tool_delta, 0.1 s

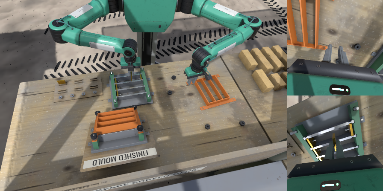R -64 842 697, -1 100 0, 100 1 4, 7. L 296 838 635, 0 100 0, -95 0 -30, 19. Base. Camera 953, 1 84 54, 100 -1 0

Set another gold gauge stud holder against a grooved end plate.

R504538500499499486493 L500500500 B500500500
